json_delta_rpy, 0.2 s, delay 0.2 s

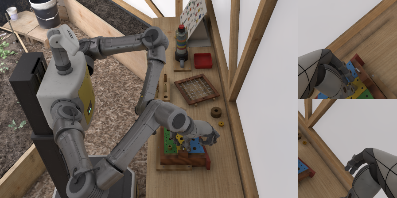R 613 -384 342, 0 0 -100, 94 34 0, 66, tips 12 10 134, 25 92 135, 7 92 135, -11 43 71. L 559 -198 116, 6 0 -100, -99 9 -6, 8, tips 16 -36 134, 26 -59 136, 7 -61 136, -11 -45 64. Base. Camera 517 -1117 1268, -7 73 -69, 100 3 -7

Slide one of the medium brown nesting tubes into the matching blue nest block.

{"right": {"position": {"x": -0.4, "y": -0.1, "z": 0.2}}, "left": {"position": {"x": -4.8, "y": 38.8, "z": 10.5}, "rotation": {"roll": 0.3, "pitch": 0.3, "yaw": -4.5}, "grip": 0.29, "thumb": {"thumb_x": -0.3, "thumb_y": 1.1, "thumb_z": 0.0}, "index": {"index_x": 0.0, "index_y": -1.5, "index_z": 0.0}, "middle": {"middle_x": 0.0, "middle_y": -1.7, "middle_z": 0.0}, "ring": {"ring_x": 0.0, "ring_y": 0.2, "ring_z": 1.3}}}
